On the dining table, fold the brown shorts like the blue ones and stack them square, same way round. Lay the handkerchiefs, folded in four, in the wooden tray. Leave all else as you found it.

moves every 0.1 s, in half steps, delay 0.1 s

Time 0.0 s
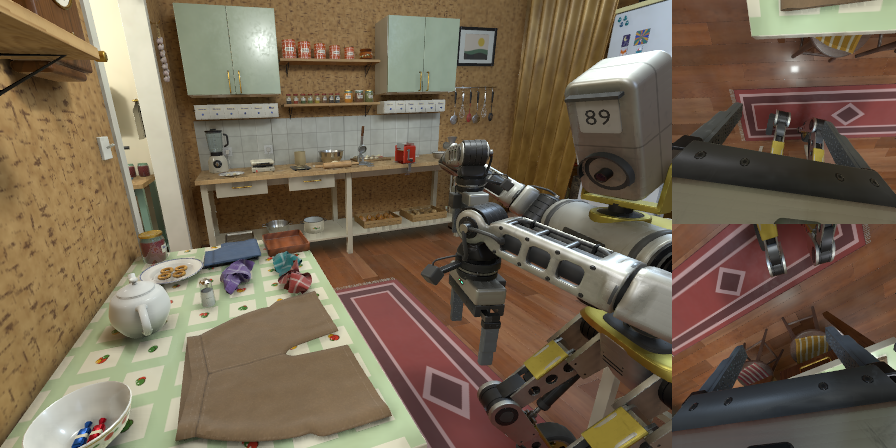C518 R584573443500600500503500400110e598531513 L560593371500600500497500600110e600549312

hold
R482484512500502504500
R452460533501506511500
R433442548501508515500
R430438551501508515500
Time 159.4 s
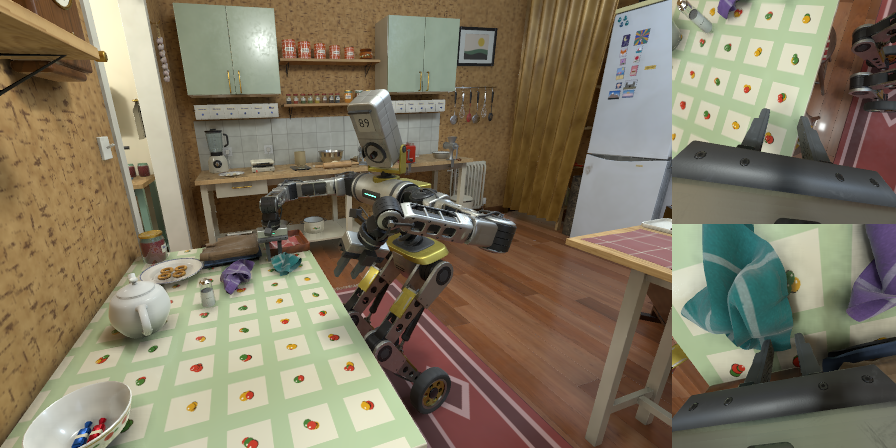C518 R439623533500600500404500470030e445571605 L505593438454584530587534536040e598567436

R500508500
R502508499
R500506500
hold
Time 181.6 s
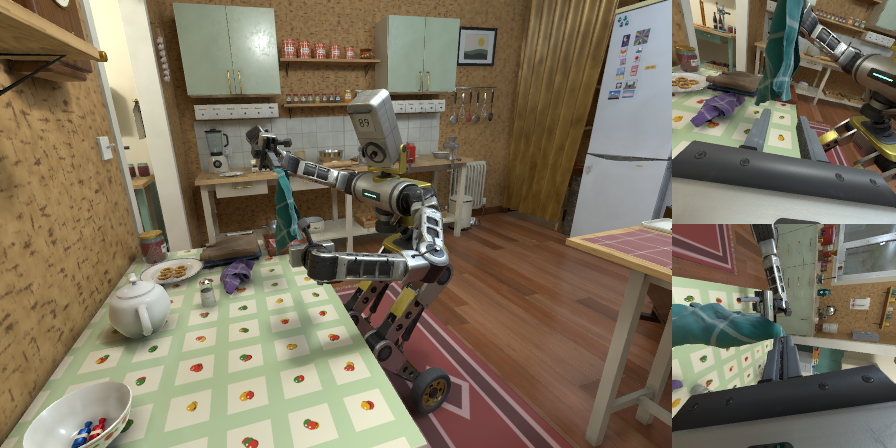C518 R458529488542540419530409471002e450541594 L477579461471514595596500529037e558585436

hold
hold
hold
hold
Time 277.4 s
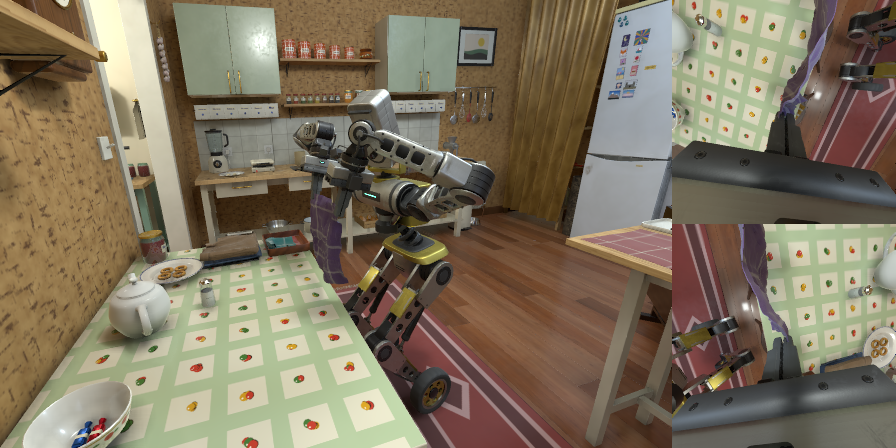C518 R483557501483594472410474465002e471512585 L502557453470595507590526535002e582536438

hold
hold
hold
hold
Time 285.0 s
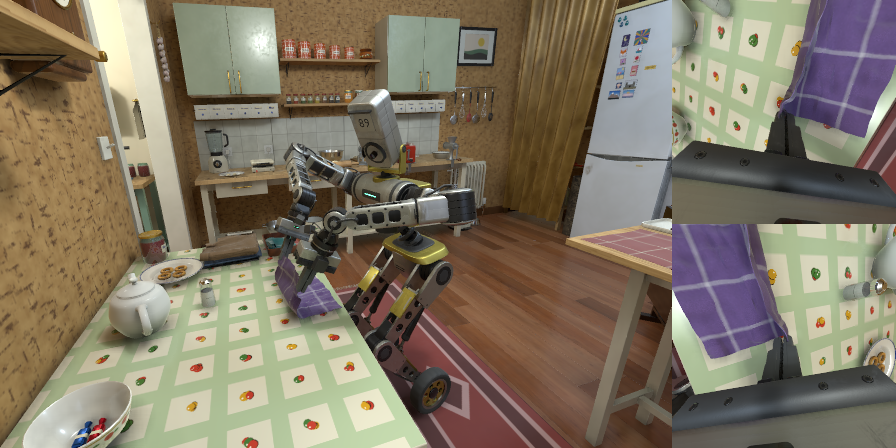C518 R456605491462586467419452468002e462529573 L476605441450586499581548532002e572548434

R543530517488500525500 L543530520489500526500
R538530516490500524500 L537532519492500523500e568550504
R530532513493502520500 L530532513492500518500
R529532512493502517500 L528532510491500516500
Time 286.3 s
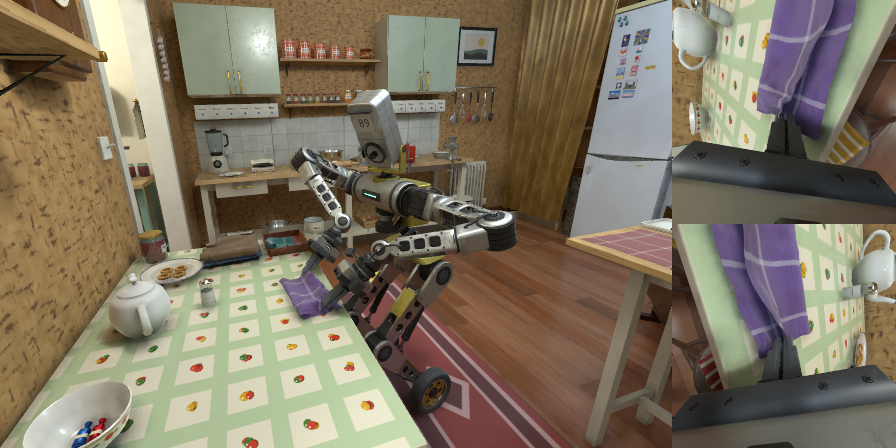C518 R471620496438566457438426475002e471533557 L491620447425566489562574524002e599565436

R510506510500498500500e494506501 L516506509
R510504510500498500508e488510504 L514504509500498500510
R505500504500498500500e489506506 L506500503500498500508
R499496498500498500511 L497496499500500500508
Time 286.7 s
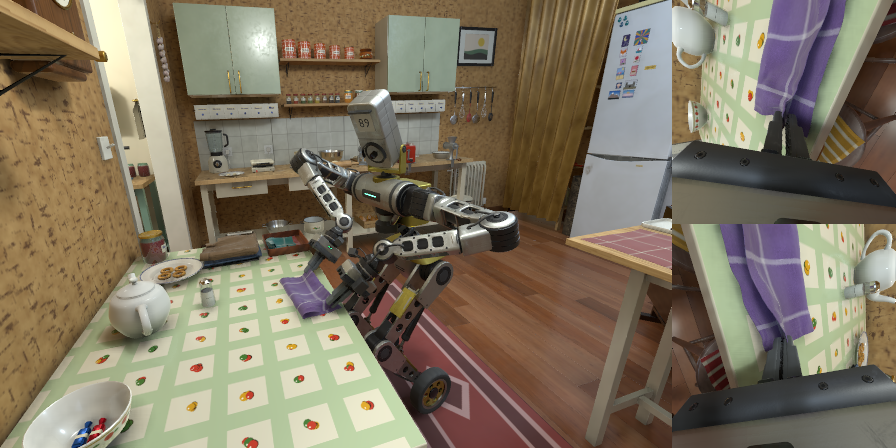C518 R473621498439566456438426475009e470534558 L494621449426566488562574525012e602566437

R494494497 L495492498500500500500
R495492498 L495492498
R496494500
R500496500 L499498498
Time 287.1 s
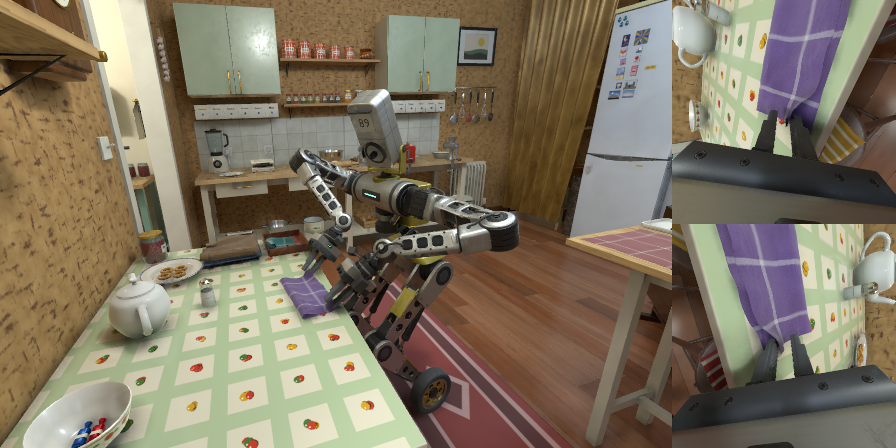C518 R472620498439566456438426474020e469534559 L493620449426566488562574526020e601566437

R507492505 L509492500
R515484510 L520484503
R519480515 L523480506
R519480515 L522478504
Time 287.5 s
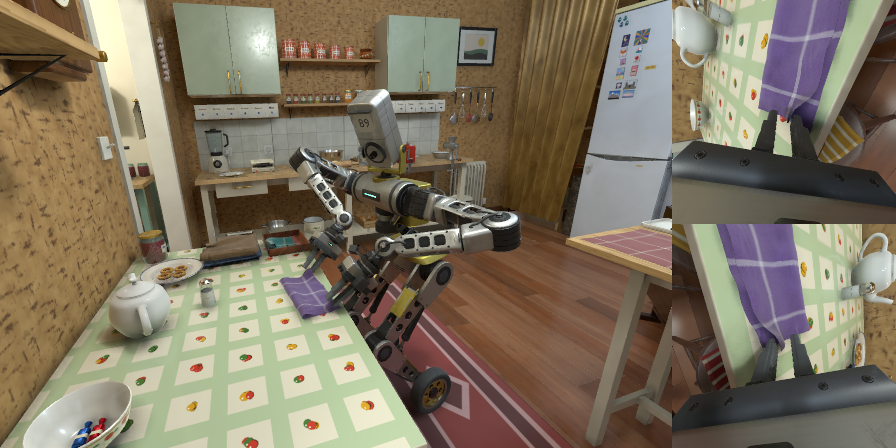C518 R474618499439566456438426474020e470532560 L495618449426566488562574525020e604567438

R517480514 L522480504
R518480513 L521480505
R511488508 L514488504
R504496503
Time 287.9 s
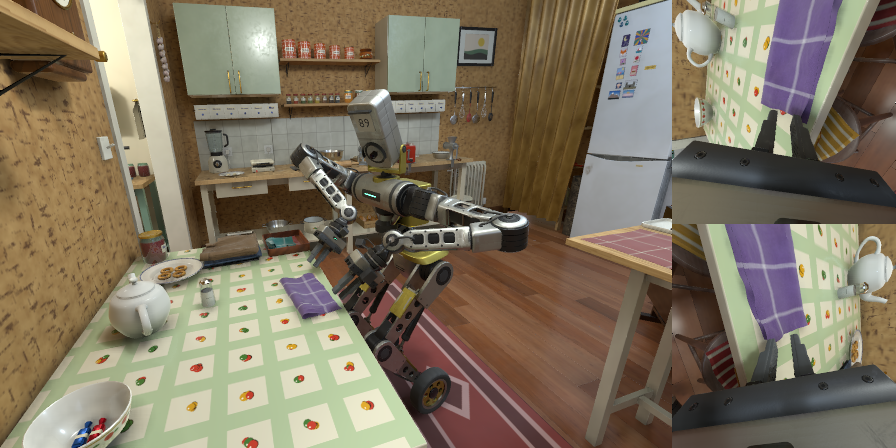C518 R478614502439566456438426474020e471529561 L500614449426566488562574525020e611569442

hold
hold
R496498497498512492500 L505492493505502497500
R492496498497524486503 L510484485508504493503
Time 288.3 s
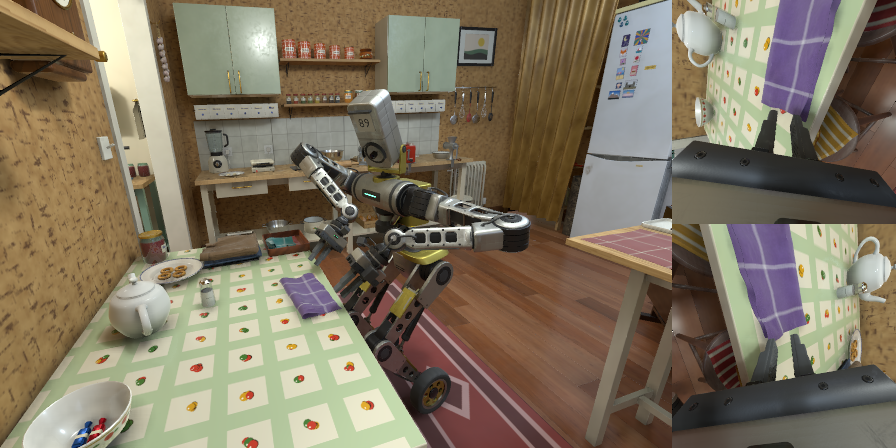C518 R478613502439566456438426475020e471529561 L500613450426566488562574526020e611569442

R490494499498528483500 L513480482510504493500
R491494496497528481505 L513480482510504493500
R491494496497528481500 L513480482510504493500
R491496496498528483500e495502503 L513480482510504493500
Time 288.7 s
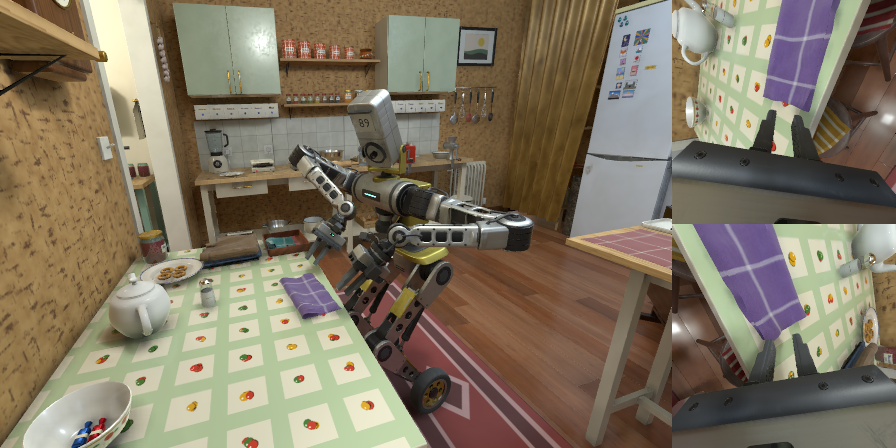C518 R476612502440573467425435491025e469530562 L503609446429571495567569529023e614570443

R492494498496528484500 L514480483510504493500
R494494497495528482503 L514480483510504493503
R491494496497528481500 L511480483511504494500
R493494495498526483500 L511480483511506494500
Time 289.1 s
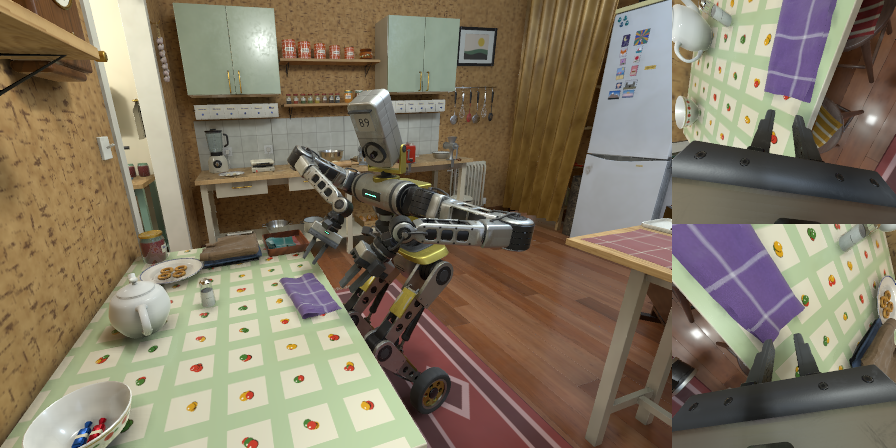C518 R474611501444580477417445510028e467531563 L506604442433575503571563531026e614569444

R493494495496526484500 L512480484510506493500
R491496496495528482503 L514480483510504493503
R491500496497530481500 L514478483510504493500
R491506496497530481500 L514478483510504493500
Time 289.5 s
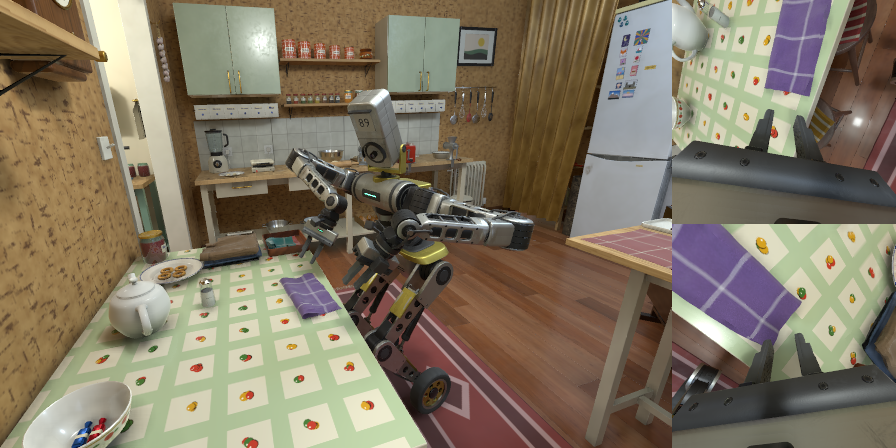C518 R473610500451586485415457529031e465533564 L508600438437577511576557533029e613569443

R491508496497530481500 L512480484510504493500
R491508496496530480500 L512482484510504493500
R490508494494530480500 L508488489
R490508494495532482503
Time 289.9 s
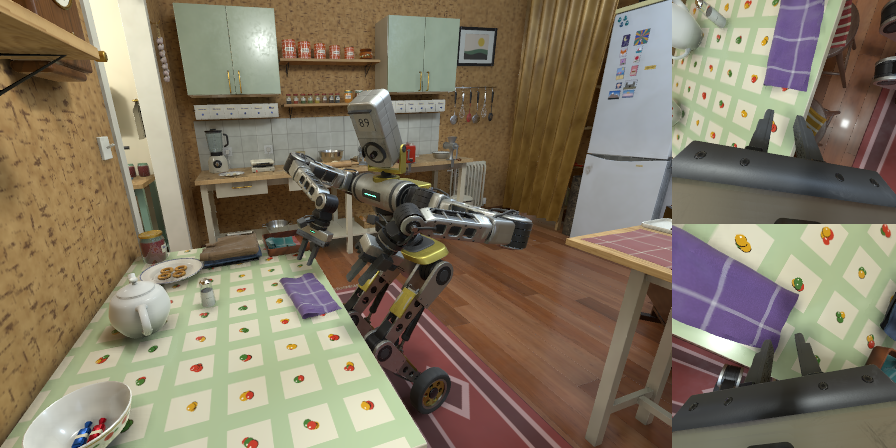C518 R471611499462592492418470549031e462537565 L511596435442580518579550534029e612568442

R491508496497532481500
R493508495496530480500
R492508493496530480500
R492508493497530481500
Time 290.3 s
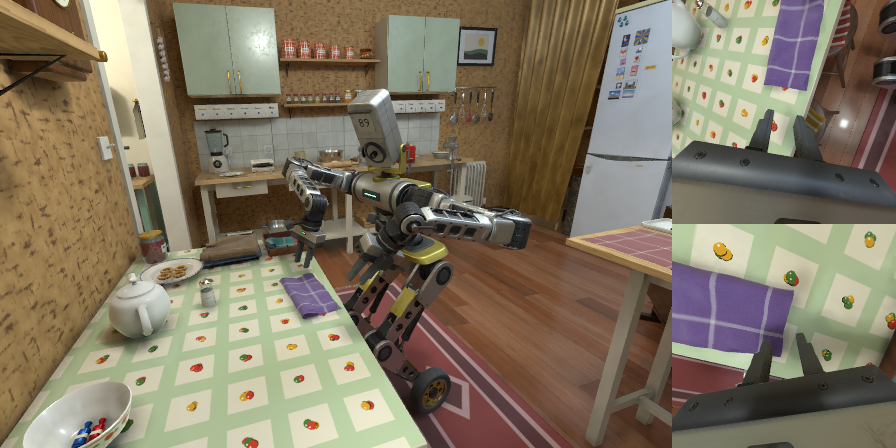C518 R469613498474597496428483567034e460541566 L511595435442580518580550534029e611568442

R490508494497532481500
R490508494496532480500
R492506493496530480500
R493506492497530481500
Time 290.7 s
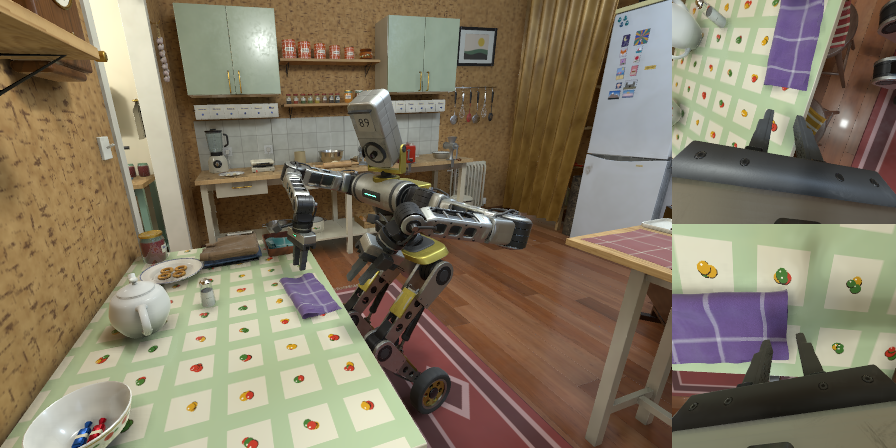C518 R467615497488599498444495583034e458546566 L511595435442580518580550534029e611568442

R491506491497530481500
R491510491495530482500
R493518495496518488500
R496528497
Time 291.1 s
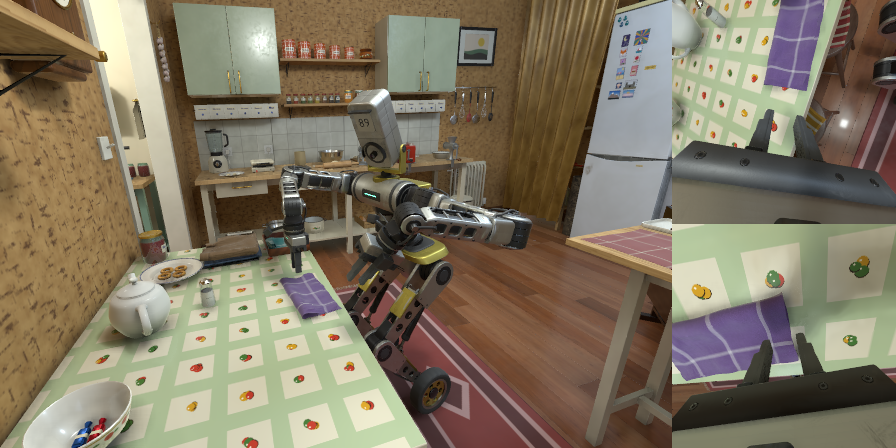C518 R465616495501600496463504593034e456550568 L511596435442580518580550534029e611568442

R499534498500500500500
R500534500
R500526500
R500518500
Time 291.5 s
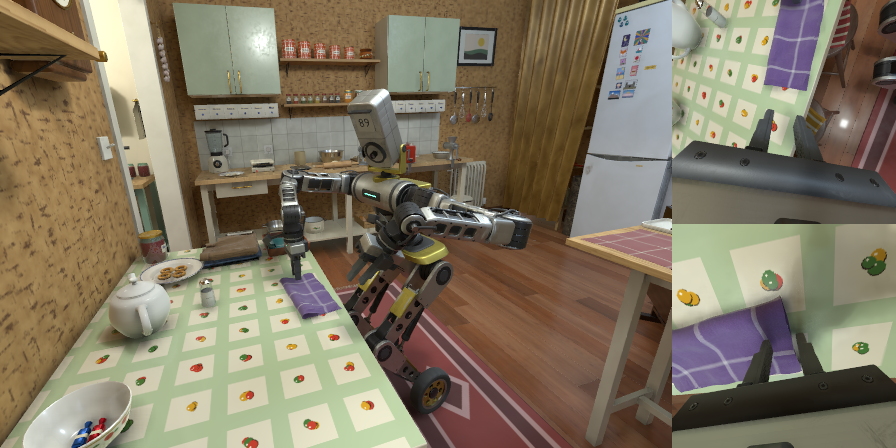C518 R465623495501600496464504593034e455554567 L511596435442580518580550534029e611568442

R500512500
R500510500
R500506500
hold
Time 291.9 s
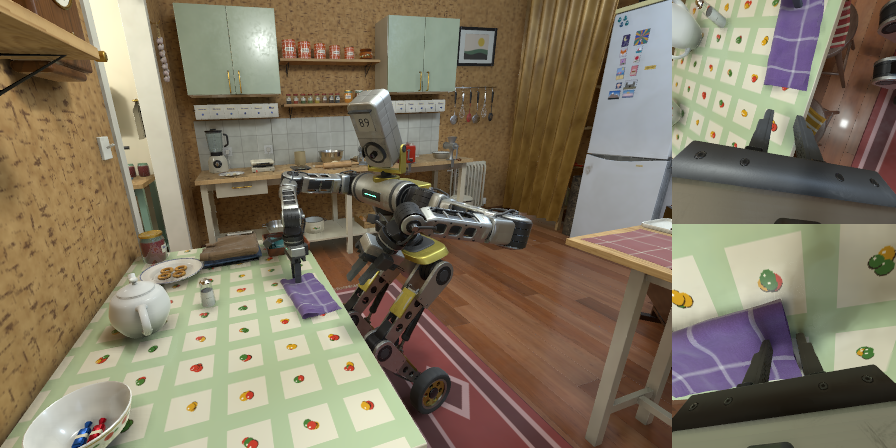C518 R465625495501600496464504593034e455555567 L511595435442580518579550534029e611568442

hold
R501504497
R503504496500500500495
R503504494
R503504494500500500496
R502504495
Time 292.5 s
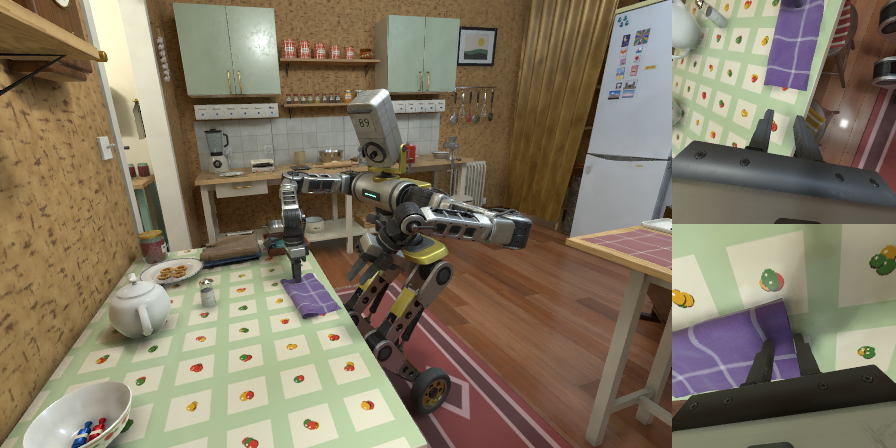C518 R465625494501600496464504593029e456555566 L511596435442580518580550534029e611568442

R502504495500500500495
R502504495
R502504495500500500495
R504504495
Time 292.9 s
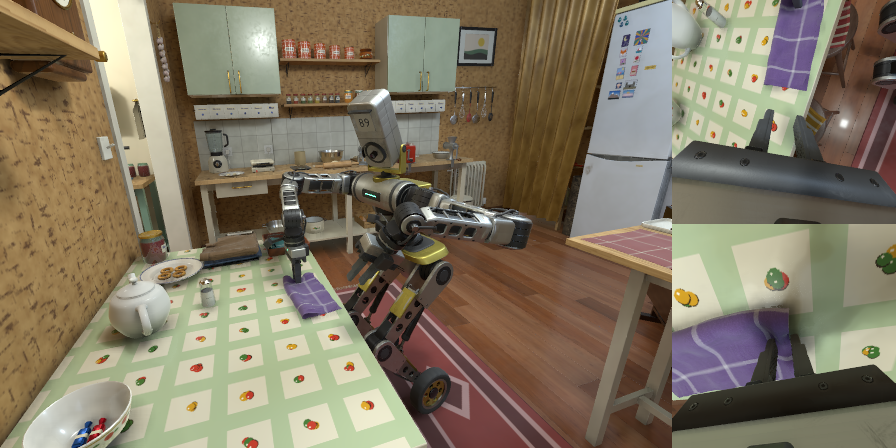C518 R465625493501600496464504593020e456556565 L511595435442580518580550534029e611568442

R504504495500500500495
R503504494
R502504495502500499497
hold
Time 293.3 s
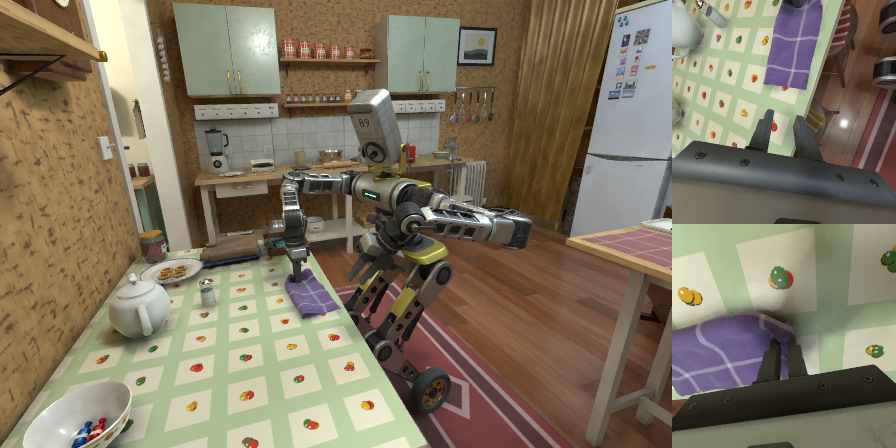C518 R466625492501600496464504593010e457556564 L511595435442580518580550534029e611568442

R500504500500500500504
hold
R500504500500500500497
hold
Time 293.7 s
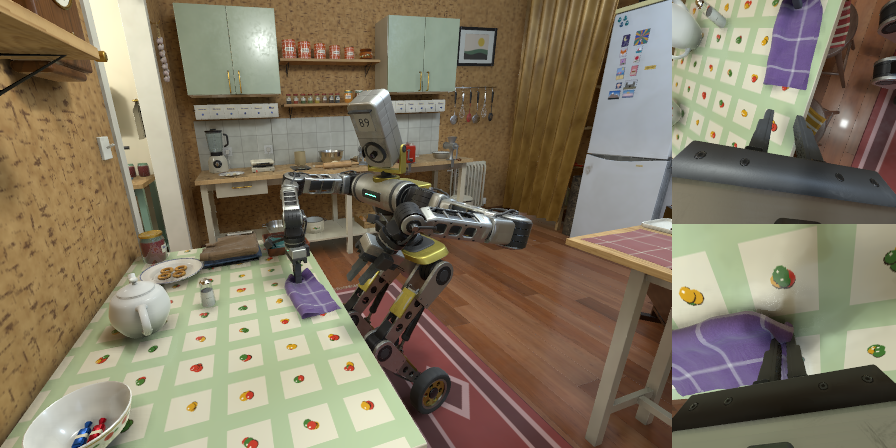C518 R466625491501600496464504593009e457556564 L511595435442580518580550534029e611568442

hold
R500504500500500500504
R500504500500500500495
hold
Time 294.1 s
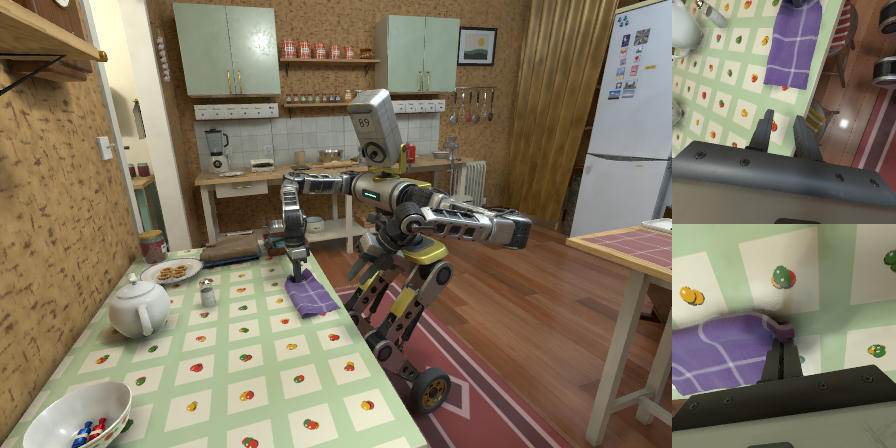C518 R466625491501600496464504593005e457556564 L511595435442580518580550534029e611568442

hold
hold
hold
hold
R499486503496500497500
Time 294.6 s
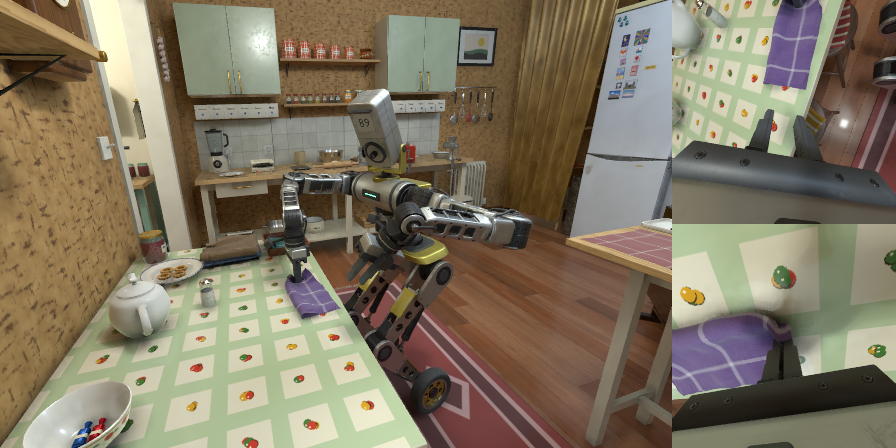C518 R466625491501600496464504593002e457556564 L511595435442580518580550534029e611568442

R501470506494500497500
R499458507489502497500
R500458509489502497500
R497450524488502495500e481470549
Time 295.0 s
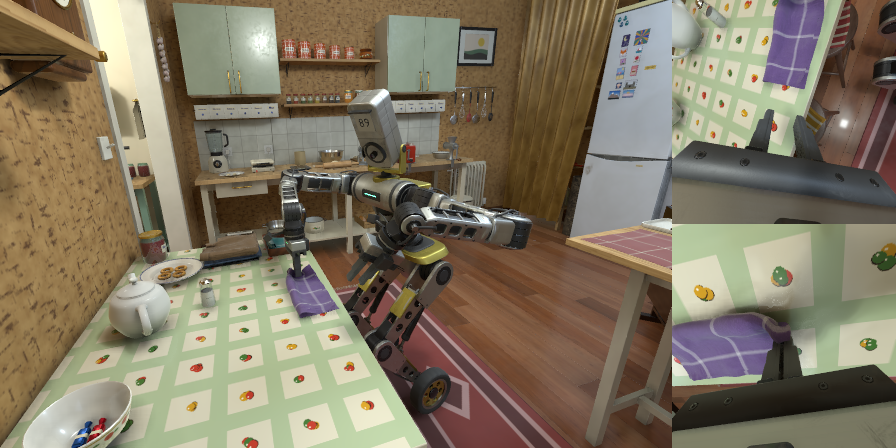C518 R466619492503599490465510593002e455553568 L511596435442580518580550534029e611568442

R495446541488502495500e476466570
R494442551486502494500
R494442551486502494500
R492442552486502494500
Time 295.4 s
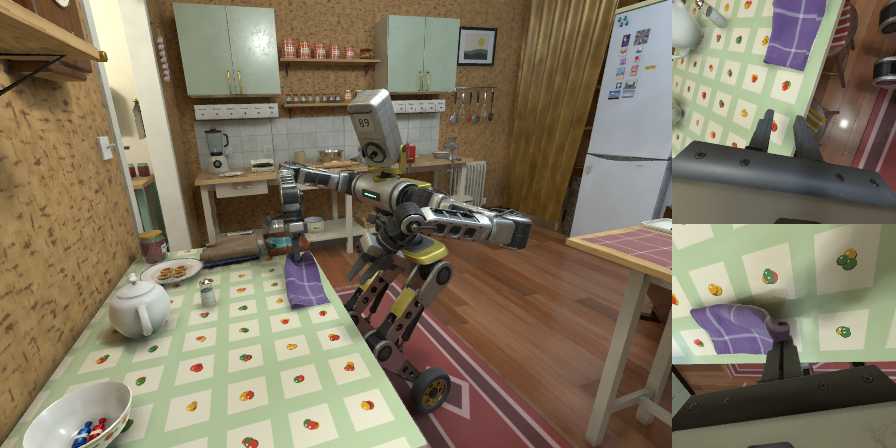C518 R465607501506598480467521592002e451547581 L511596435442580518580550534029e611568442

R494446548487502493500
R496466531
R499488510497500499500
hold
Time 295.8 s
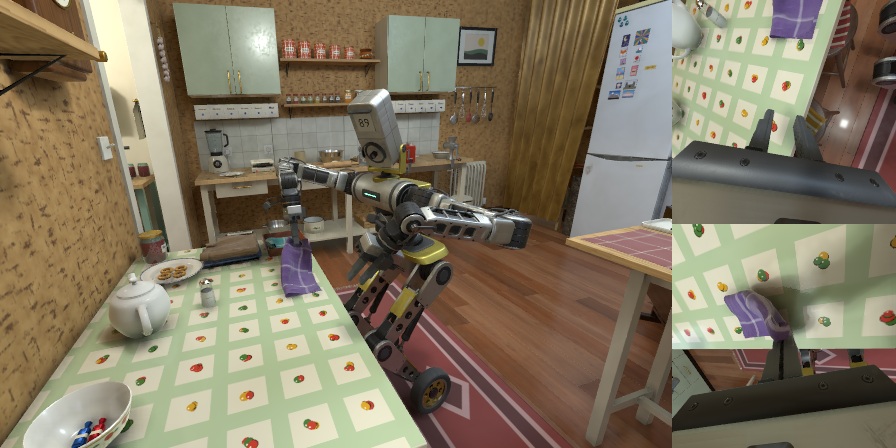C518 R464598509509596472468529590002e449544596 L511595435442580518579550534029e611568442

hold
hold
hold
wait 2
R494484523497500499500
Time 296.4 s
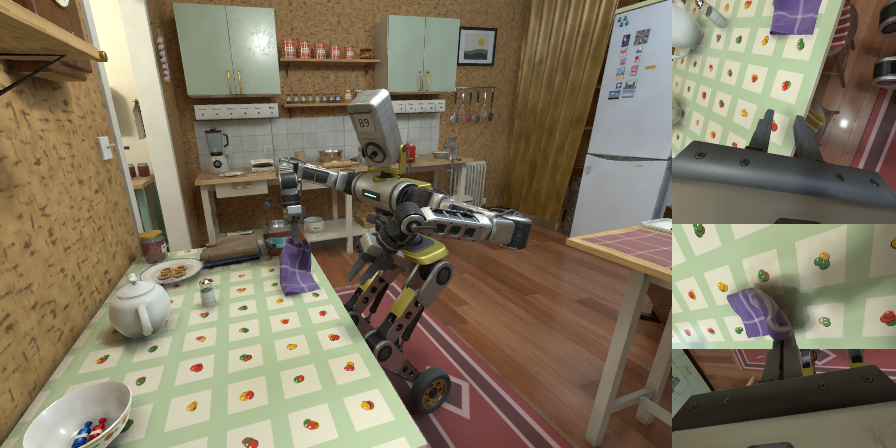C518 R464598509509596472468529590002e449544596 L511595435442580518580550534029e611568442

R489470547494500497500
R484462559491502496500
R485462556494502497500
R486462558495500498500
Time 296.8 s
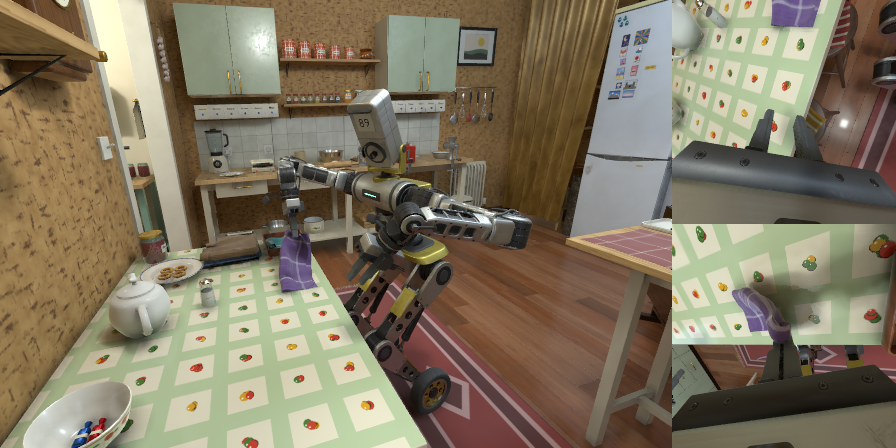C518 R462593517510594468469533589002e448544606 L511595435442580518580550534029e611568442

R486462558494500497500
R486464558494500497500
R485464556494500497500
R485464556494500497500
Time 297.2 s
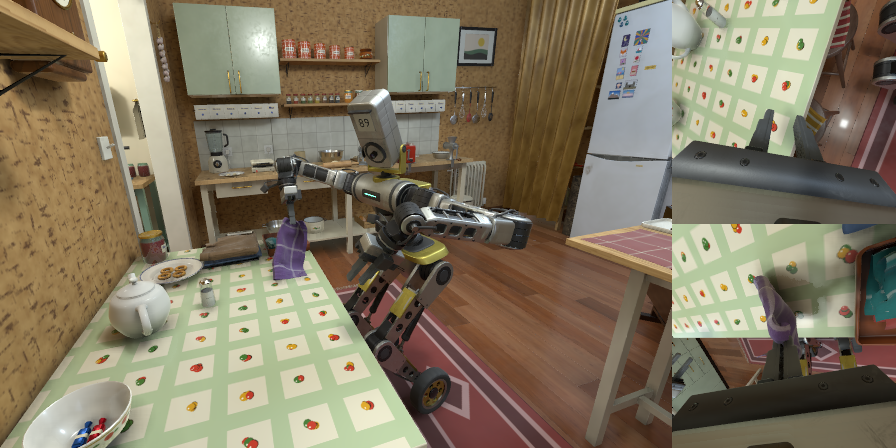C518 R459585529511592463470538588002e450545621 L511595435442580518580550534029e611568442

R485462556494500497500
R485464556492502498500e522504558
R485466556492502498500e525506559
R484476559
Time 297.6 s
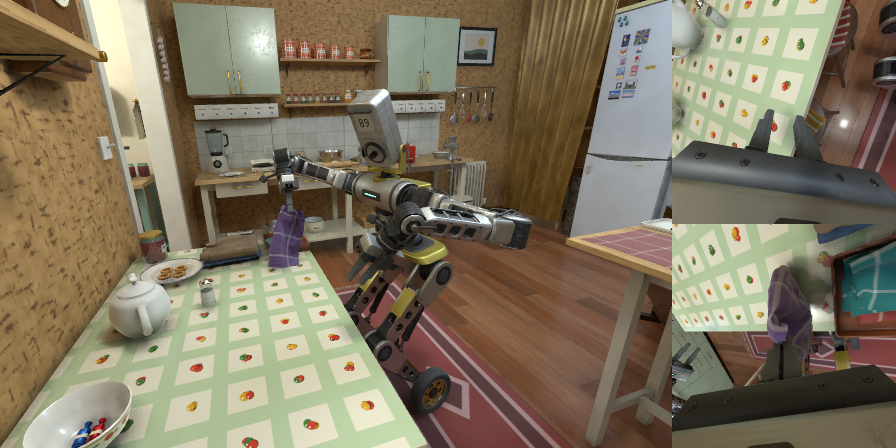C518 R456577541513590458472544585002e454546634 L511595435442580518580550534029e611568442

R482488560
R480494561
R480494561
R478494560
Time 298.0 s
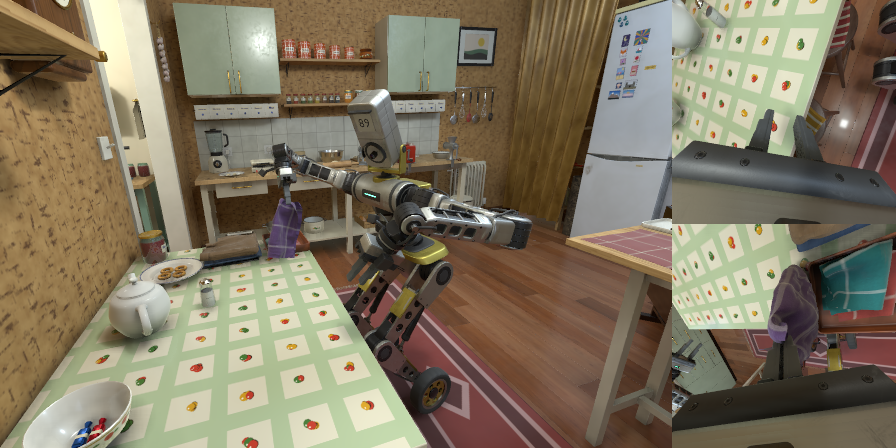C518 R453574554513589456472546585002e459550644 L511596435442580518580550534029e611568442

R478494560
R480496561
R480496561
R480504563503500501500
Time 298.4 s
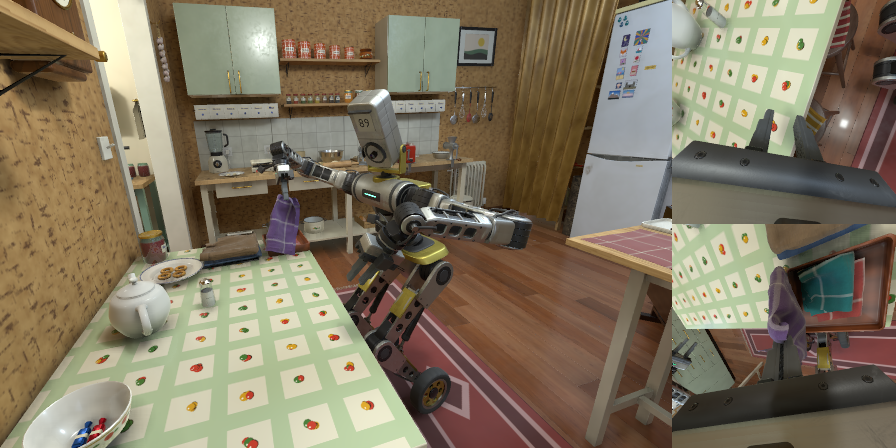C518 R449572567513589457472546585002e465554652 L511596435442580518580550534029e611568442

R479512566504500500500
R477518567505500502500
R476520565505500502500
R479526562508500502500
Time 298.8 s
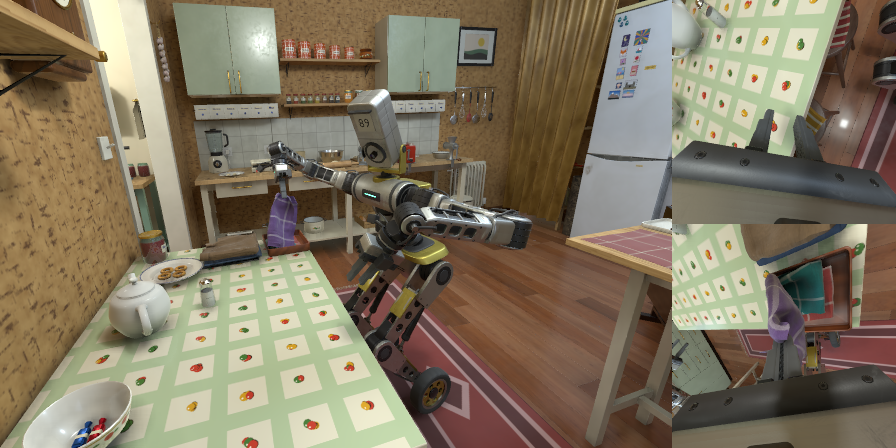C518 R444574581513590458472544586002e471558659 L511596435442580518580550534029e611568442

R483528552508500502500
R490520533
hold
hold
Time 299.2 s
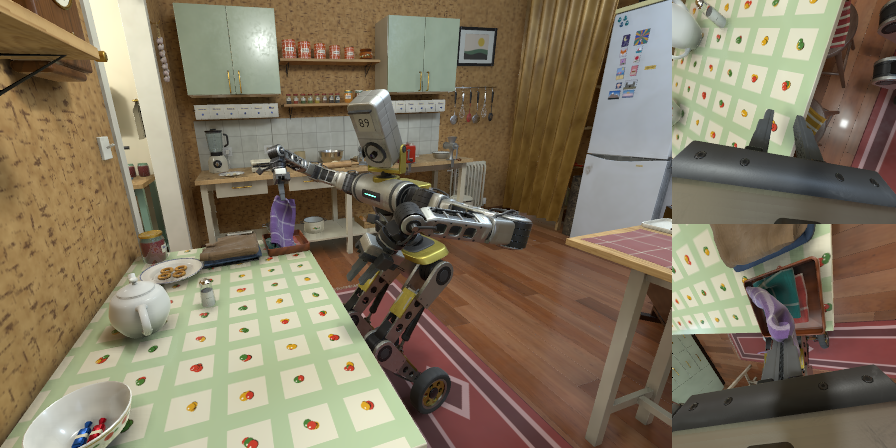C518 R441579592512592462471539587002e475561663 L511595435442580518580550534029e611568442

hold
R500500500
R498502501
R492508511503500501500
R486518521
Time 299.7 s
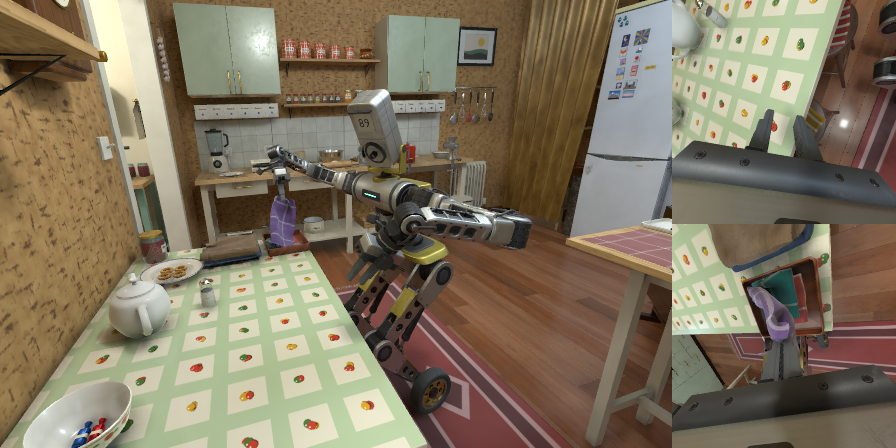C518 R441580592512592463471539587002e475561663 L511596435442580518580550534029e611568442

R482522526504500503500
R482524526505500502500
R483524518508500502500
R484524509509500504500
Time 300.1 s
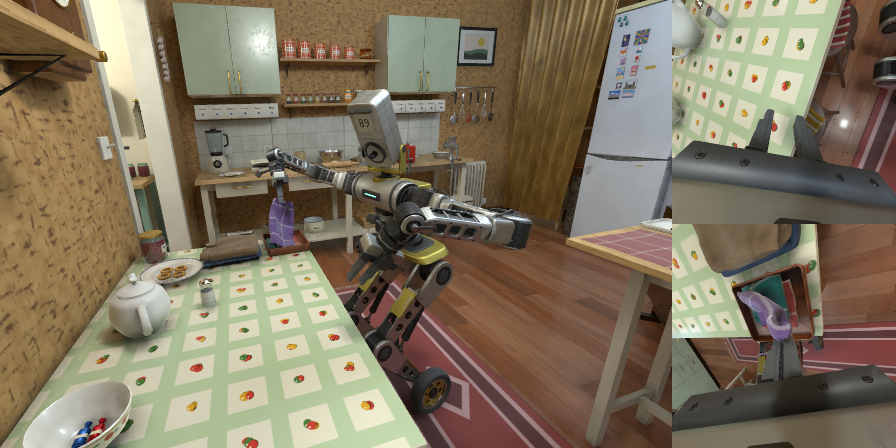C518 R438584597511593466471536589002e477562664 L511595435442580518580550534029e611568442

R486522503512500505500
R488522502514500504500
R492520493514500504500
R496516484514500506500
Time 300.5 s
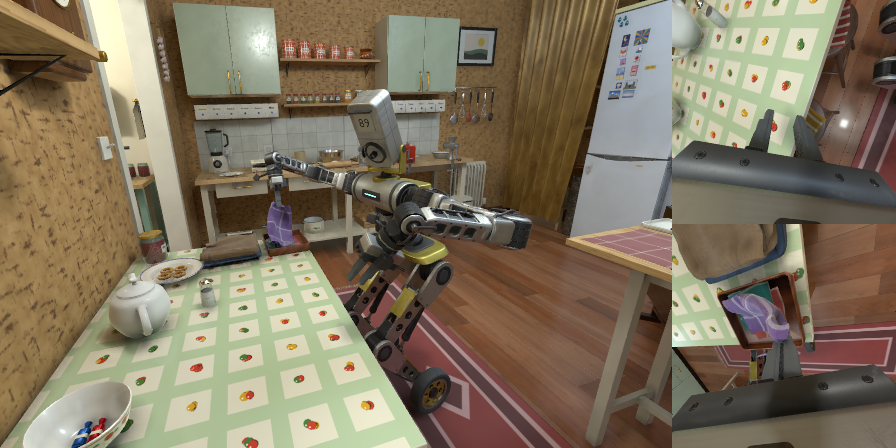C518 R435589599508596473470528591002e475562663 L511596435442580518580550534029e611568442

R499512480517500507500
R501512481517500507500
R500508487511500503500e488484486
Re494490494
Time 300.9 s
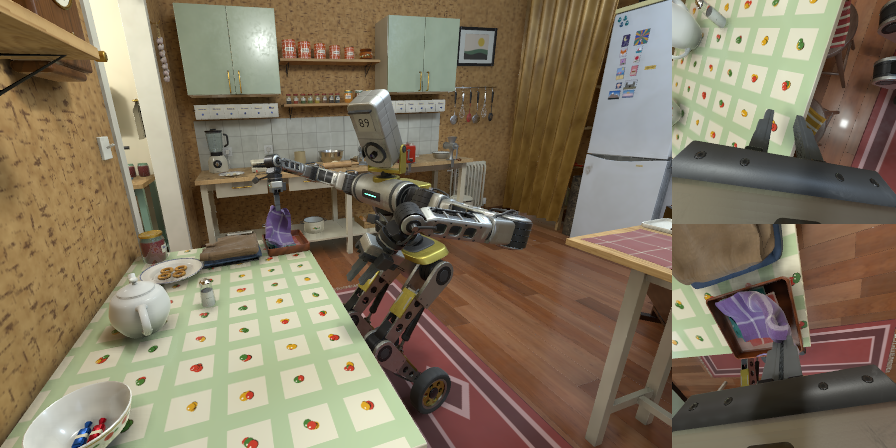C518 R434592595504599485469516594002e471560659 L511596435442580518580550534029e611568442

hold
hold
hold
hold
